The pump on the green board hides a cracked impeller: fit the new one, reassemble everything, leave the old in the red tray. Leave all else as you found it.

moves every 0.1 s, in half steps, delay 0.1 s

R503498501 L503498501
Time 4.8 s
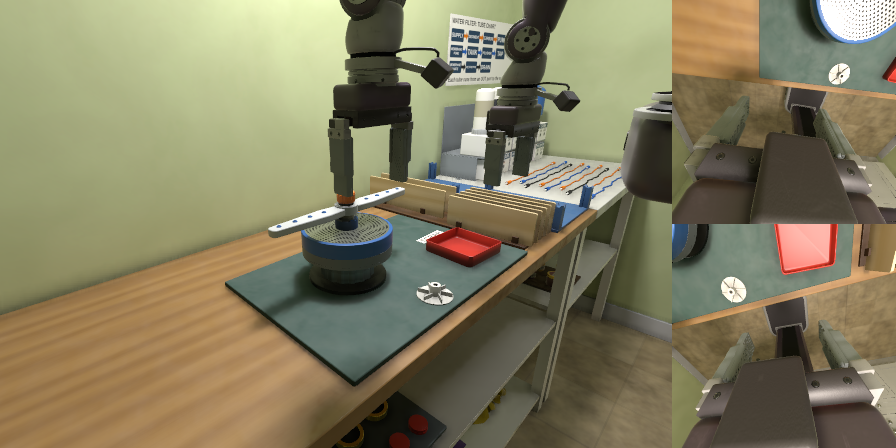C521 R579546417500600500578500562094e606425406 L510535373500600500578500562094e543419352

E490498
E468493
R503500498 E443488
L503498498 E431485
E442488
hold
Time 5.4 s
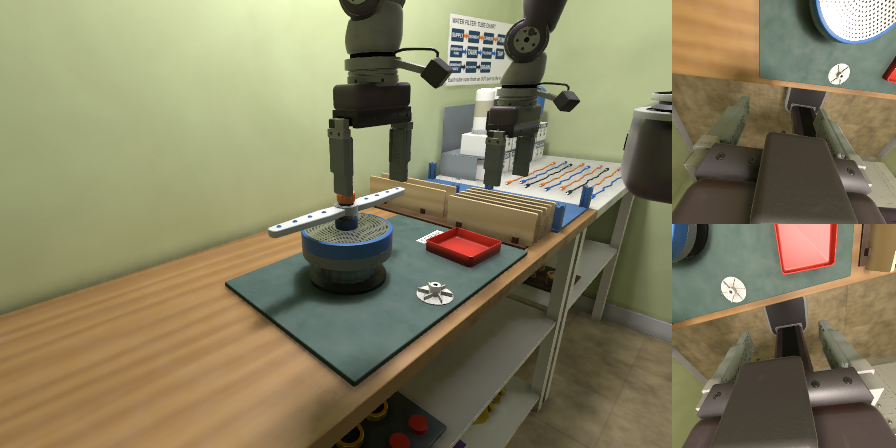C521 R579546417500600500578500562094e605425406 L510535373500600500578500562094e543419352

hold
hold
hold
hold
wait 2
B502504501
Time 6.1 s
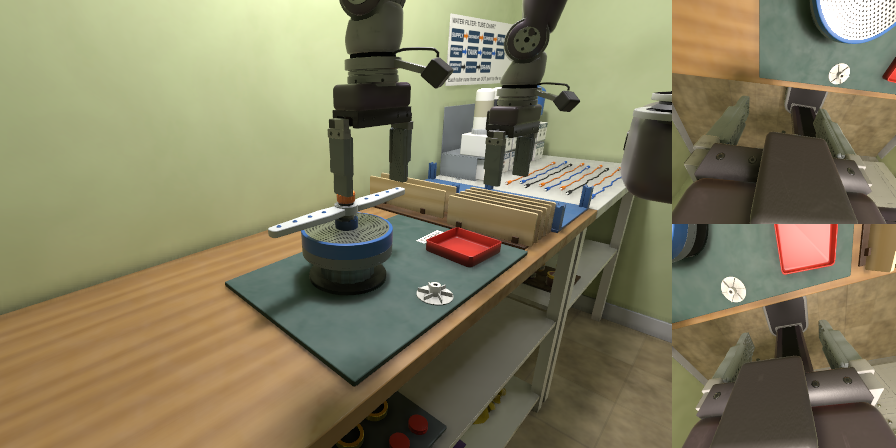C521 R579546417500600500578500562094e605425406 L510535373500600500578500562094e543419352

B507515504
B514529508
B520542512
B524551514
B525553515
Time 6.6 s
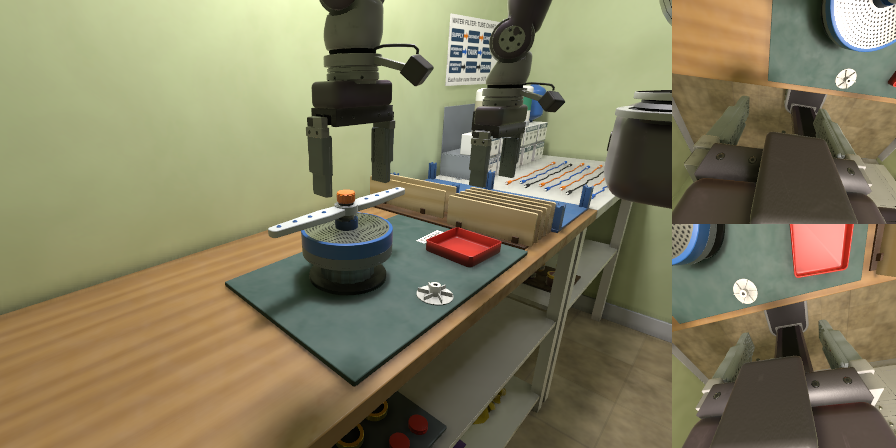C521 R565546413500600500577501564094e586426401 L497534367499600500577500564094e525420345

B523550514
B520542512
B514531508
B507516504
hold
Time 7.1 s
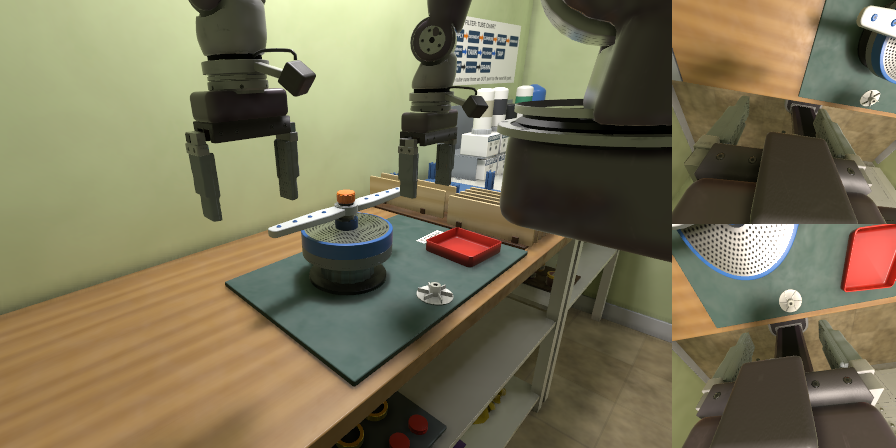C521 R537547404501600500574500567094e564425395 L471535355500600501574499568094e506419336

hold
hold
hold
hold
hold
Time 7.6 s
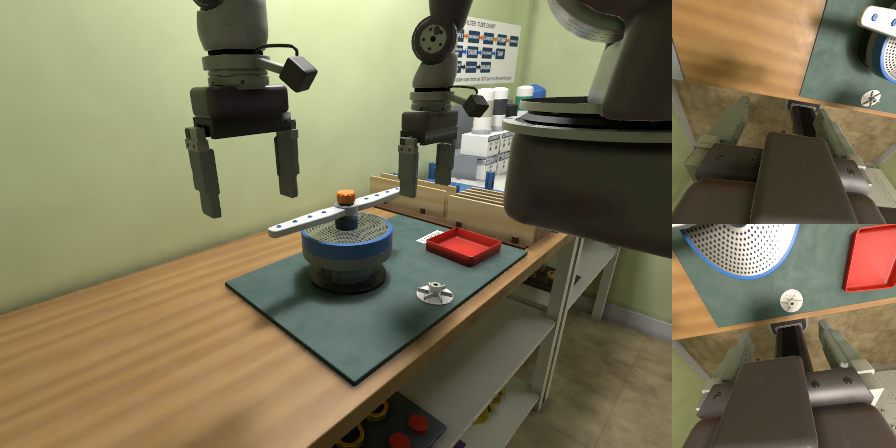C521 R538546404500600500574500567094e564426395 L472534355500600500574500567094e505420336

hold
hold
hold
hold
R517498520500500500460 L501474501500510500460
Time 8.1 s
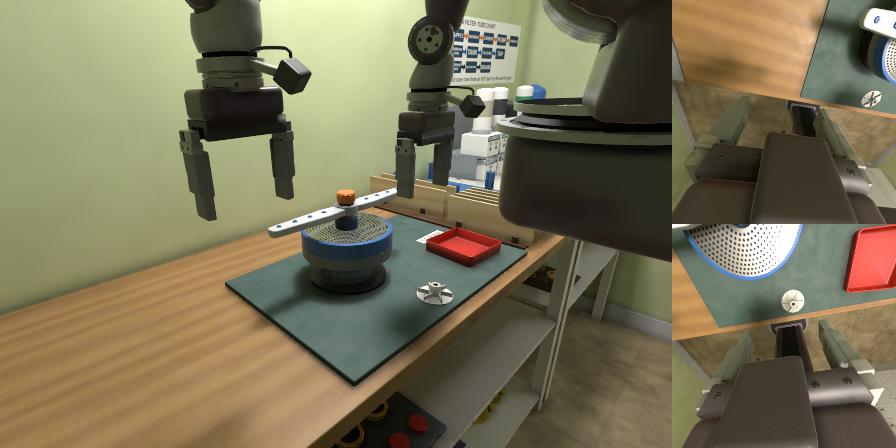C521 R537546404500600500574500567094e564425395 L472534355500600500574500567094e505419336

R530498544500500500460 L503448503500526500460
R550498573500500500460 L508424512500550500465
R565498595501500501485 L515420525500570500500
R576498610 L522438544499590501500
R579498612 L530466562497604500500
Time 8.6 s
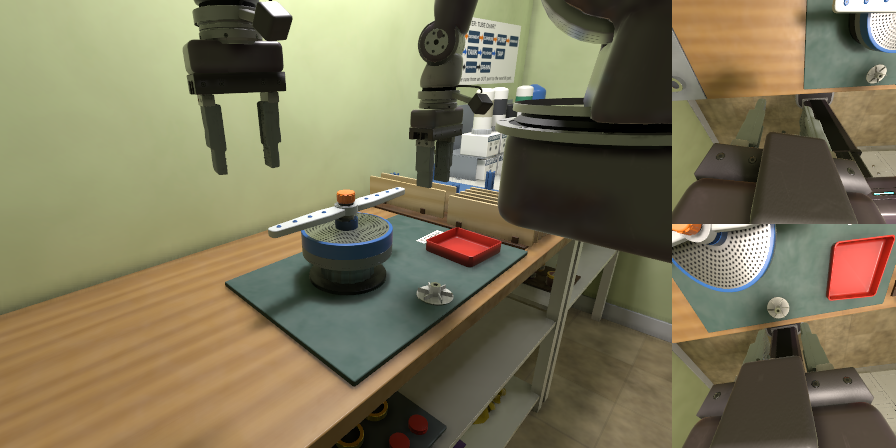C521 R548546420500600499574501567046e572425408 L473520359500600501594500533050e515412333

R577498614 L536488585499610499500
R576498613 L544496603500608497500
R573498607 L551500614501608499500
R568498597 L553502616501610499500
R554498574 L555506618501610499500
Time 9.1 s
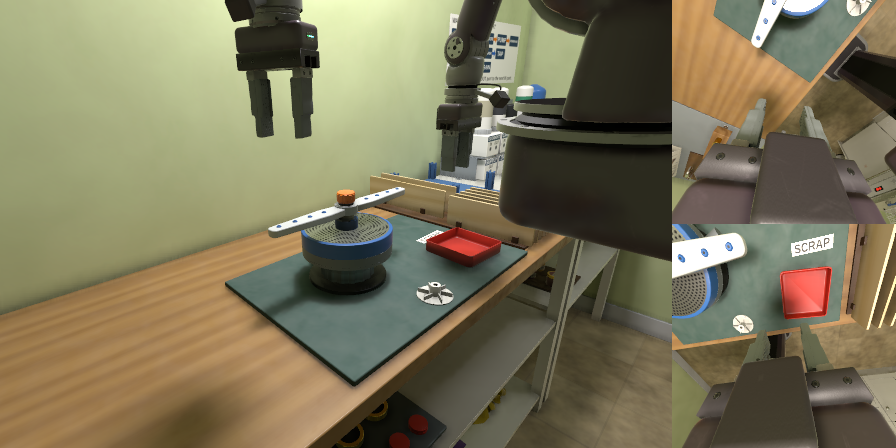C521 R566546448499600499574501567046e585427424 L484517384500600499580500440050e519416346

R538498551503502497500 L555512618501608499500
R518498525 L551522617501608499500
R506498508 L548534614503610497500
L546552607503610497500
L544568597504608498500
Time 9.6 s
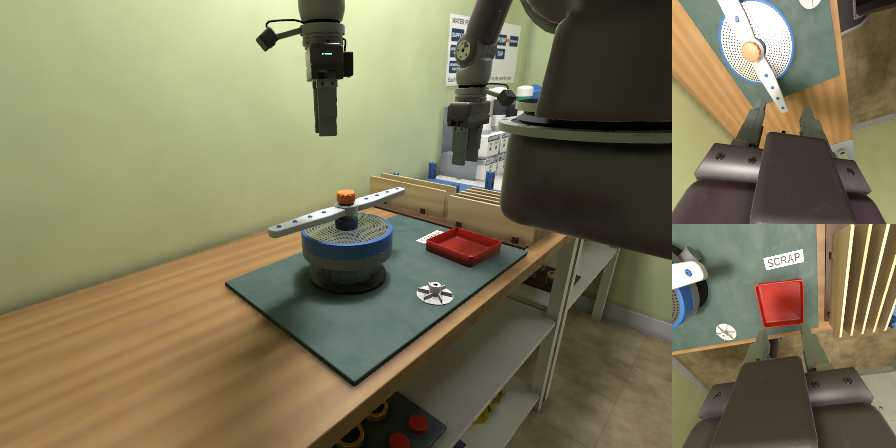C521 R573546457500600500574500567046e588428427 L497522414500600498495498400050e521427365

L535584575503598500500
L524592551503584500500
L512580525503562500500
L506558508504538498500
L501530499503518500500
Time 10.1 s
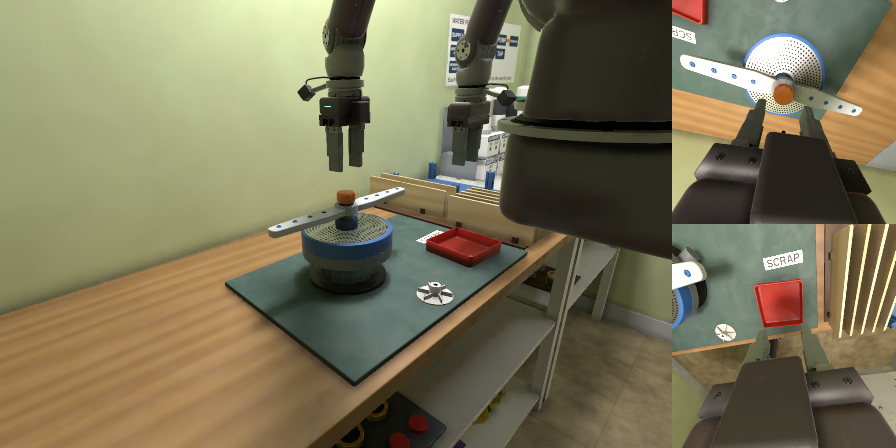C521 R573547458500600500574500567046e588428427 L504543429499600499429499430050e522443378

hold
L500500497
hold
hold
hold
R498496496 L498498496
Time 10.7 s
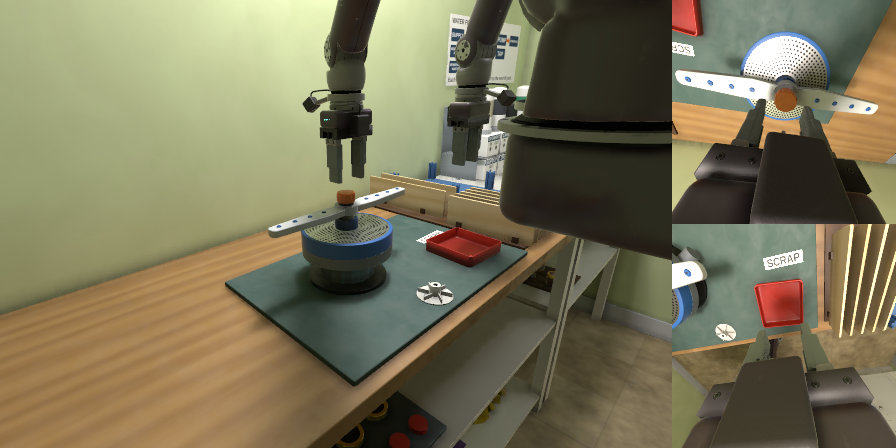C521 R573546457500600500574500567046e588428427 L504545429499600500426499433050e522444379

L498496493
hold
hold
hold
L500520497
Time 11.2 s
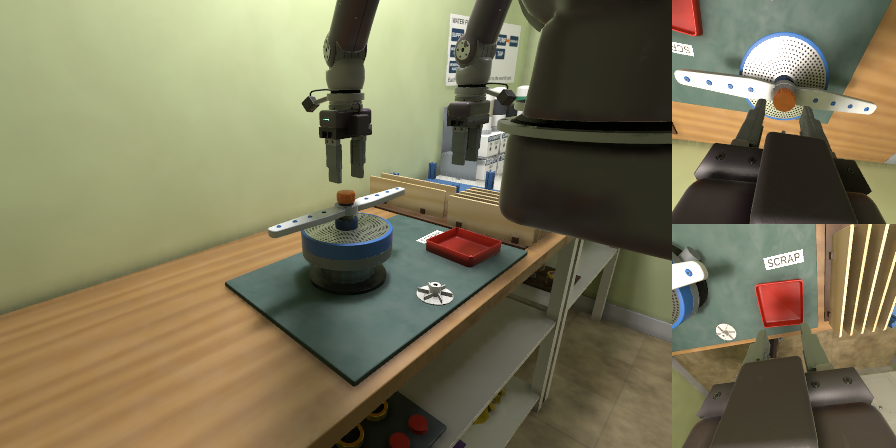C521 R572546457500600500574500567046e588428427 L503545429499600500426499433050e522444378

L500540497
L500548497
L500540497501500499500
L500524497
L500508497500500500476
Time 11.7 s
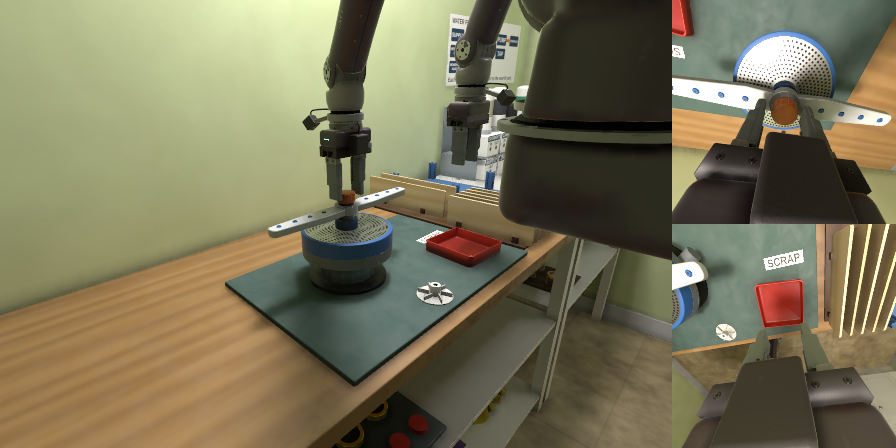C521 R572546457500600500574500567046e588428427 L503555429500600500426500433050e520450381

hold
hold
hold
hold
hold
L501498499503452500500
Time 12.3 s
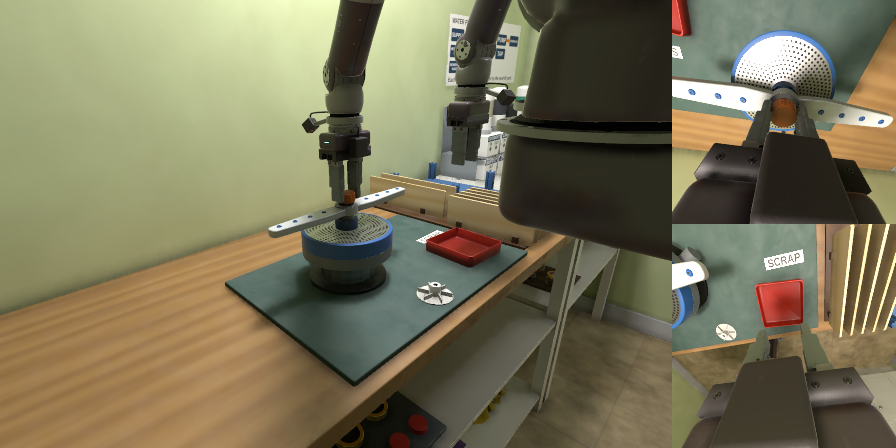C521 R572546457500600500574500567046e588428427 L503555429500600499426500433035e520450381

L501498499501406501500
L501498499500382500500
L503498497500380500500
L503496497501380501500
L503496497501382501500
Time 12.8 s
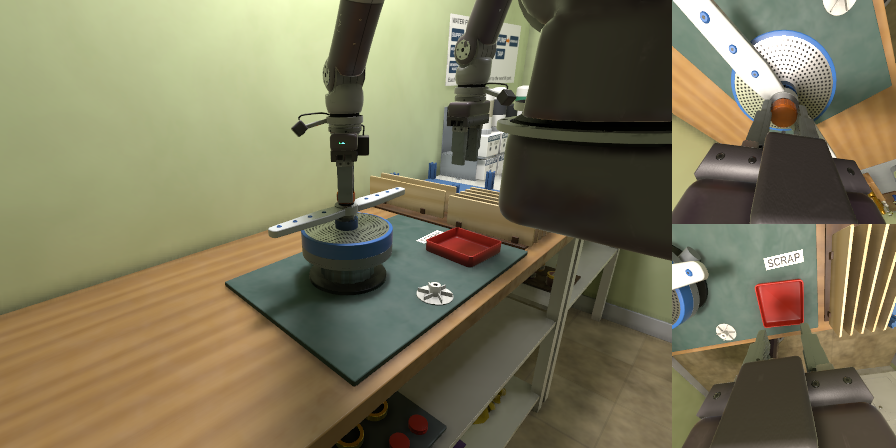C521 R572546457500600500574500567046e588428427 L503555429500600500512500401035e520450381

L503496497500382500500
L503496497500382500500
L501496496501382501500
L501496496501382501500
L501496496500382500500
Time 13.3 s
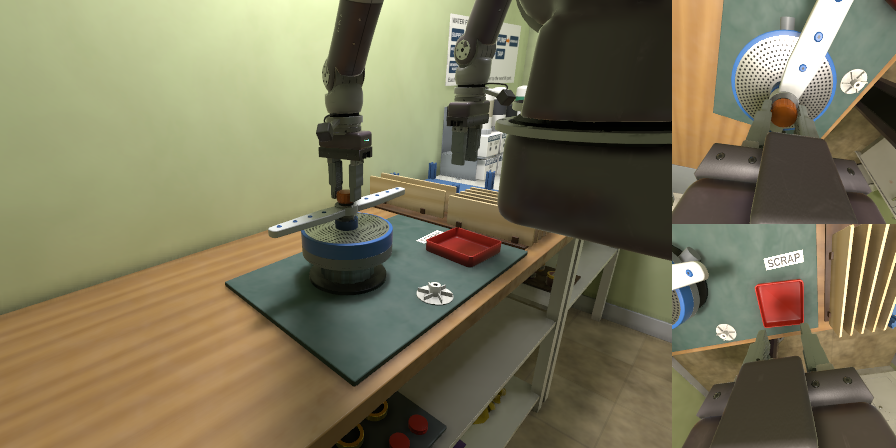C521 R572546457500600500574500567046e588428427 L503555429500600500592500461035e520450381

L503496494501380501500
L504496496500380503500
L504496496499382501500
L504496496499382501500
L504496496499382501500
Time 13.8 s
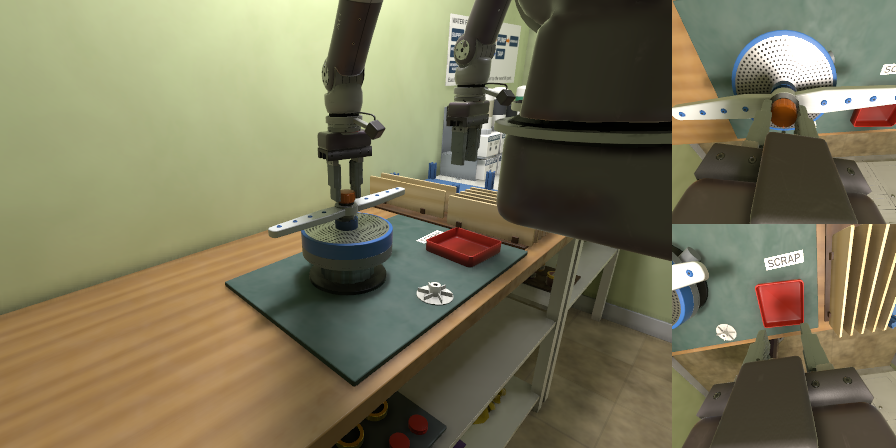C521 R572546457500600500574500567046e588428427 L503555429500600500579500561035e520450381

L504496496499382501500
L504494496499382501500
L504494496499382501500
L504494496500382500500
L506494497500382500500
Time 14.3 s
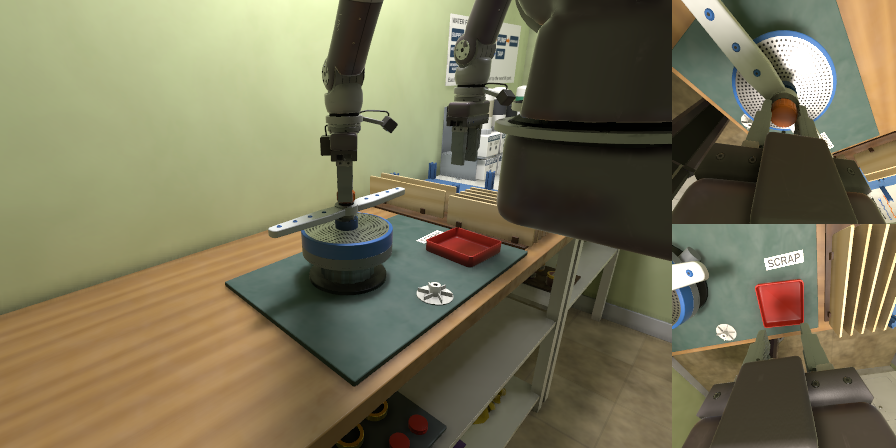C521 R572546457500600500574500567046e588428427 L503555429500600500485500599035e521450381

L506494497500382500500
L506494497500382500500
L504494498500382500500
L504494498500382500500
L504494498500390500500
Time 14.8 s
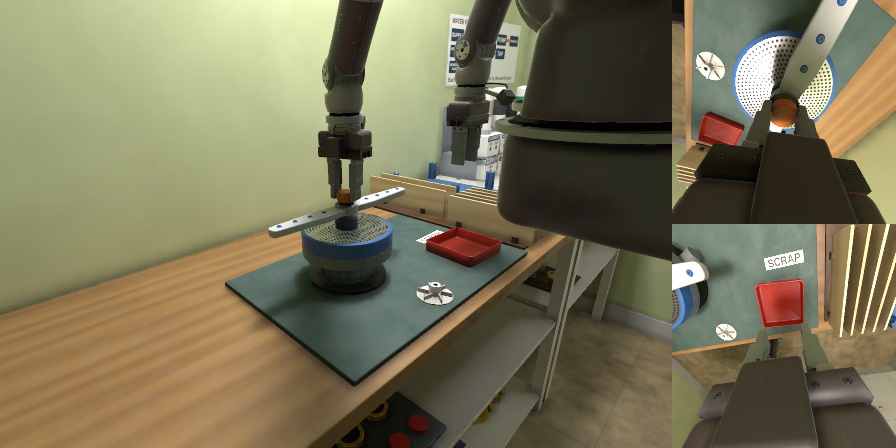C521 R572546457500600500574500567046e588428427 L503555429500600500407500536035e521450381

L504494498500428500500
L504494498500472500500
hold
hold
L503498497500500500500
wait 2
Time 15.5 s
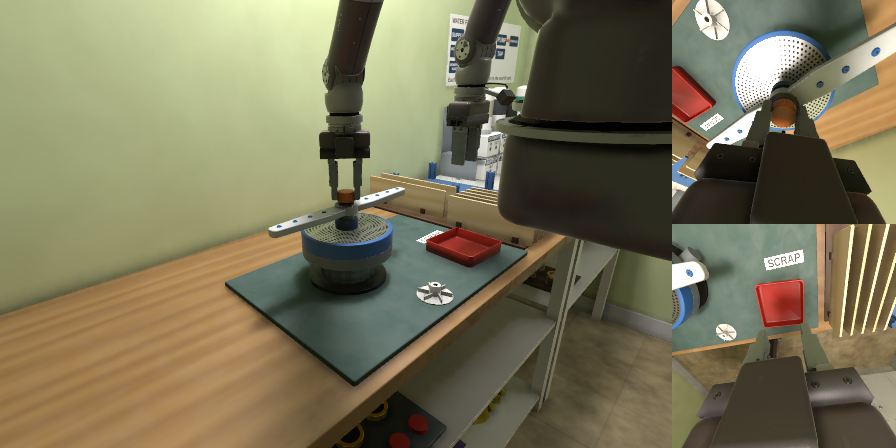C521 R572546457500600500574500567046e588428427 L503555429500600500400500504035e520450381

hold
L503498497500500500510
L503498497500500500509
hold
L500498497500502500500
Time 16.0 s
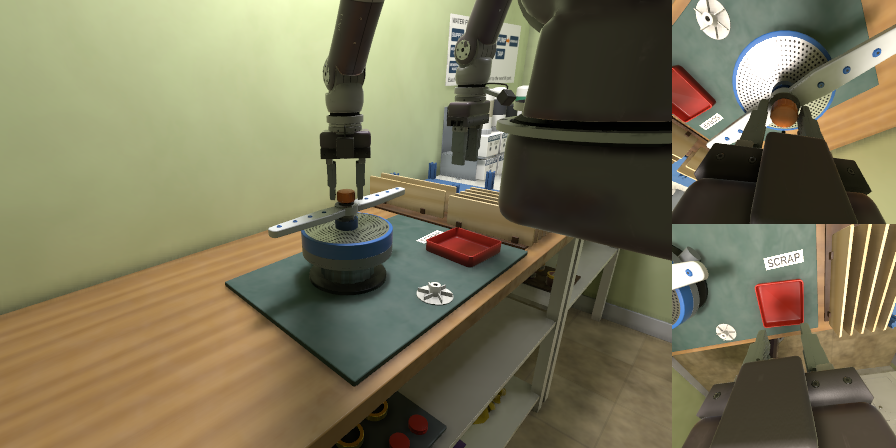C521 R573546457500600500574500567046e588428427 L503555429500600500400500504044e521450381

L500498497500504500500
L499498499500540500500
L500498497500588500500
L500498497500618500500
L500498497500624500500
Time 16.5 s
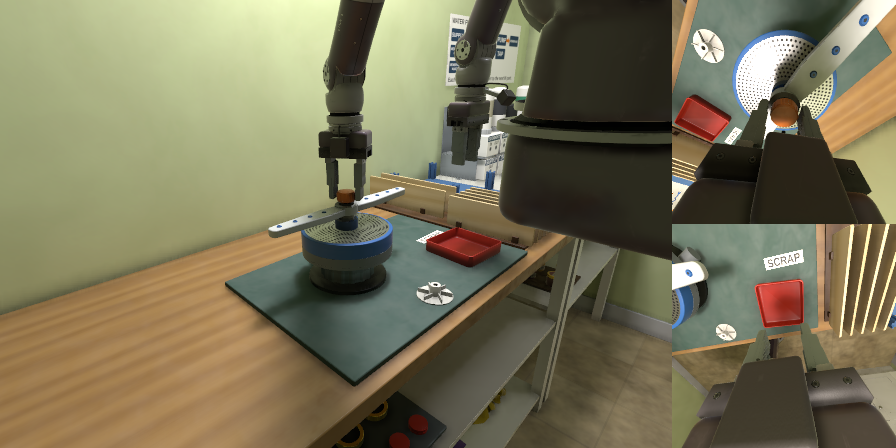C521 R572546457500600500574500567046e588428427 L503555429500600500415500553044e521450381

L500498497499624499500
L500498497499624499500
L500498497500624497500
L500498497501624499500
L500498497501626499500
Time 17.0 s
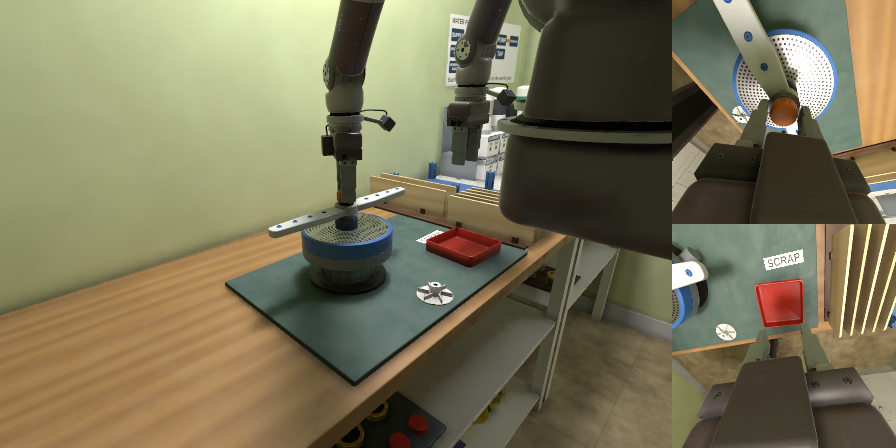C521 R572546457500600500574500567046e588428427 L503555429500600500510500599044e521450381

L500500497500626500500
L500498497500624500500
L501498496500624500500
L500498497499624499500
L500498497499620499483
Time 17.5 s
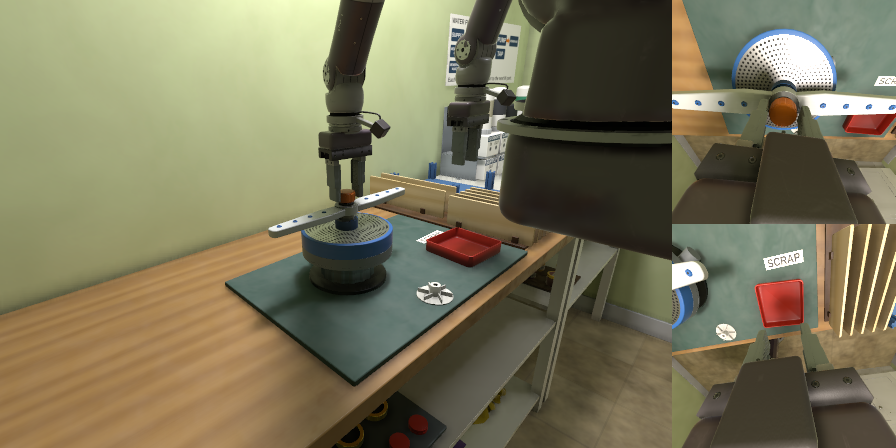C521 R572546457500600500574500567046e588428427 L503555429500600500594500534044e521451381

L500498497500584500500
L501498496500538500500
hold
L501498496500498500500
L501498496501460501500
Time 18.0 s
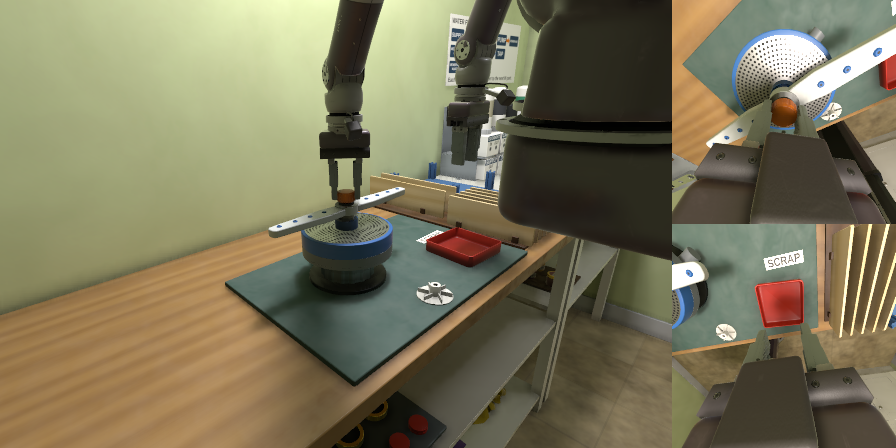C521 R572546457500600500574500567046e588428427 L503555429500600500600500497035e521451381

L501498496501412501490
L501498496500382500500
L501498496500374500500
L501496496499374501500
L503496497499374501500
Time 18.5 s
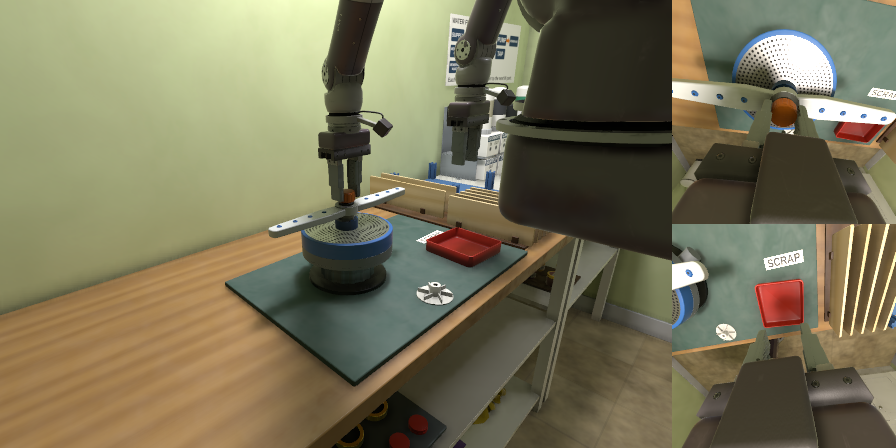C521 R572546457500600500574500567046e588428427 L503555429501600500560500580035e520451380

L503496497500374503500
L503496497499374501500
L503496497499376501500
L503496497500376500500
L503496497500376500500
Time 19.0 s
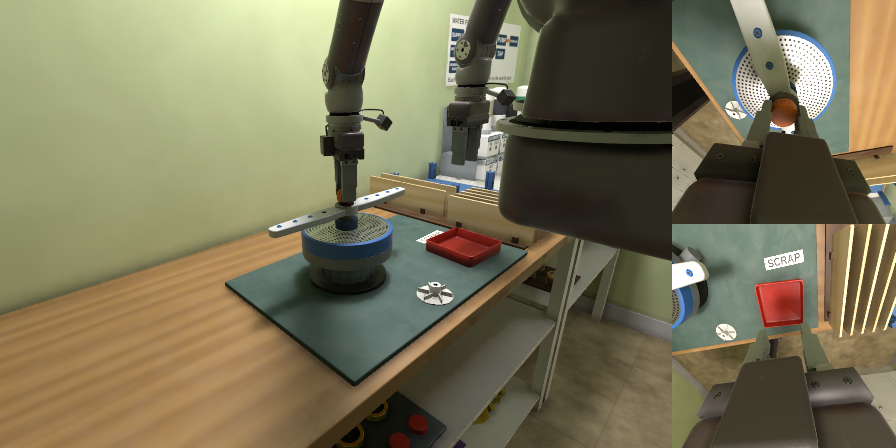C521 R572546457500600500574500567046e588428427 L503555429500600500455500589035e521450380

L503494497500374500500
L503494497500374500500
L503494497500378500500
L503494497500414500500
L503494497500462500500
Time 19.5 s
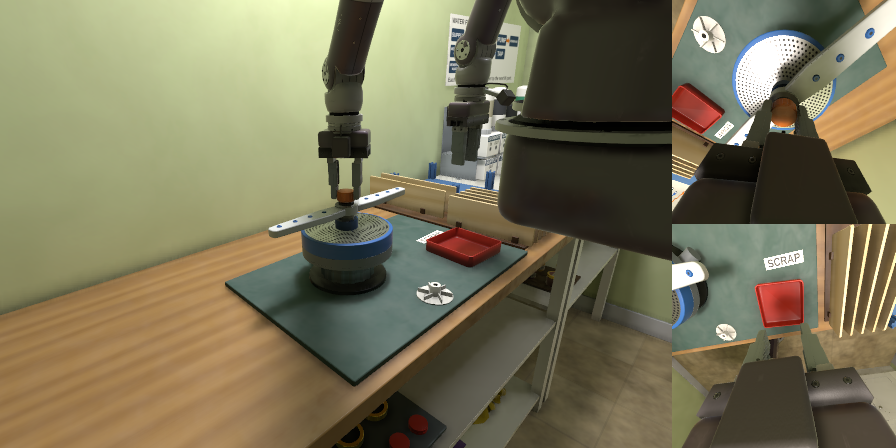C521 R572546457500600500574500567046e588428427 L503555429500600500400500509035e521450380

hold
hold
L501498496500500500500
hold
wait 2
L500498497
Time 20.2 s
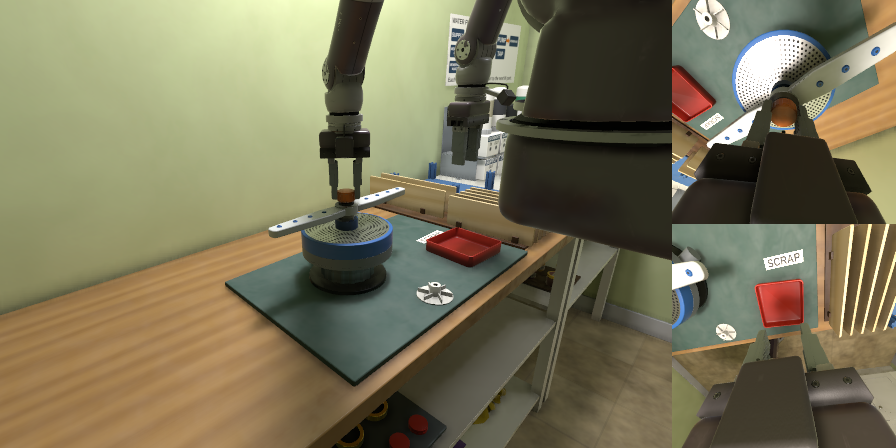C521 R572546457500600500574500567046e588428427 L503555429500600500400500505035e521450380

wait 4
L500498497500500500510
hold
hold
hold
L500498497500522500500
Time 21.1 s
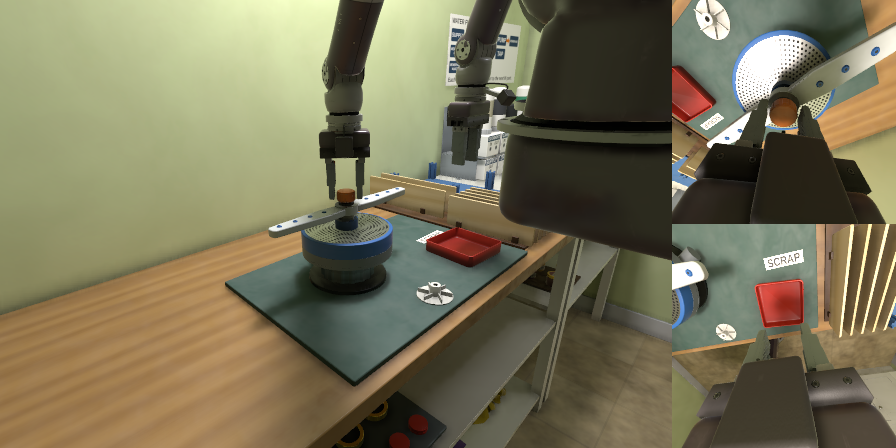C521 R572546457500600500574500567046e588428427 L503555429500600500400500505045e520451380

L501498496500566500500
L503498497500602500500
L501498499500616500500
L500498497500618500500
L500498497500616500500
